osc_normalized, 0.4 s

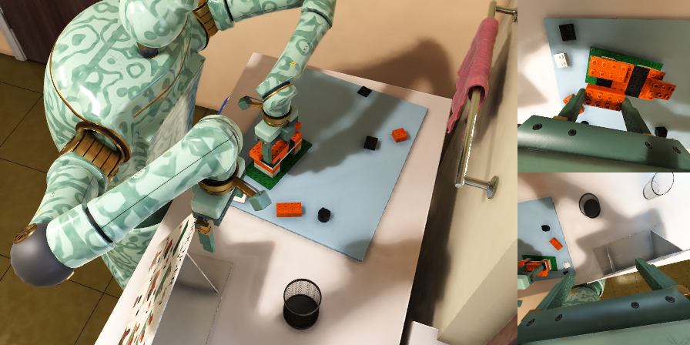R 442 -266 1052, 0 0 -100, 0 -100 0, 110. L 404 90 806, 1 0 -100, 29 96 0, 63. Base. Camera 701 -678 1868, -24 53 -82, 92 38 -2

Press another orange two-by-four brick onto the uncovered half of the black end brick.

[0.000, 0.000, 0.000, 0.000, 0.000, 0.000, -1.00, -0.035, 0.001, -0.032, 0.000, 0.000, 0.000, 0.04, 0.000, 0.000, 0.000]
